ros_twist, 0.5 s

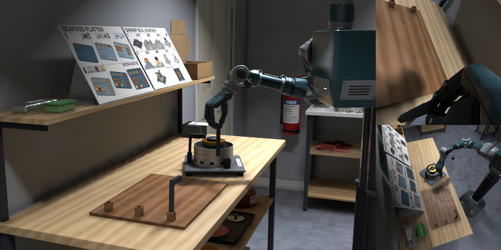R 366 -422 1041, 1 1 -100, 94 34 2, 6, tips 16 33 125, 21 55 126, 4 54 126, -12 53 122, -27 51 109. Base. Camera 590 1384 1390, -6 -98 -19, -100 6 0

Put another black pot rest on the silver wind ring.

twist: {linear: {x: -0.078, y: -0.107, z: -0.010}, angular: {x: -0.02, y: -0.01, z: 0.20}}
gripper: {position: 0.000}
thumb: {thumb_x: -0.002, thumb_y: -0.002, thumb_z: -0.002}
index: {index_x: 0.000, index_y: -0.003, index_z: -0.002}
middle: {middle_x: 0.000, middle_y: -0.004, middle_z: -0.002}
ring: {ring_x: 0.000, ring_y: 0.000, ring_z: 0.000}
little: {little_x: 0.000, little_y: 0.000, little_z: 0.000}
cmd_vel: {linear: {x: 0.000, y: 0.000}, angular: {z: 0.000}}
